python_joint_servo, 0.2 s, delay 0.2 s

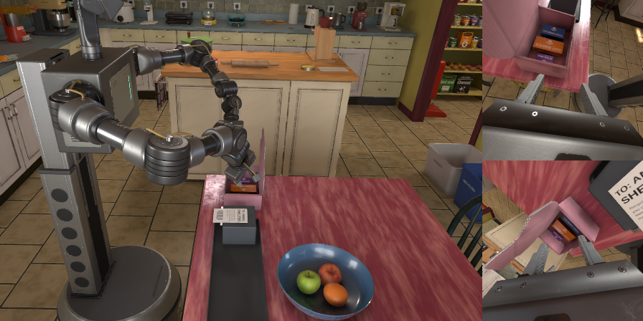R joints 86 39 -94 101 -47 4 8, 567 -120 167, 16 58 -79, -54 -62 -57, 59. L joints 92 50 -125 102 -18 24 -122, 503 199 118, 1 -75 -67, -100 -1 0, 70. Torso joints 714. Base. Camera 553 -1214 832, 0 88 -48, 100 2 3
right.servo_j([1.494, 0.683, -1.645, 1.770, -0.825, 0.062, 0.141])
right.gripper.move(0.059)
left.servo_j([1.614, 0.873, -2.175, 1.786, -0.316, 0.418, -2.128])
left.gripper.move(0.070)
torso.move(0.714)
base.move(0.000, 0.000, 0.000)

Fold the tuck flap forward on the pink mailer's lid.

right.servo_j([1.423, 0.770, -1.559, 1.669, -0.757, 0.315, 0.227])
right.gripper.move(0.054)
left.servo_j([1.606, 0.862, -2.167, 1.802, -0.312, 0.393, -2.117])
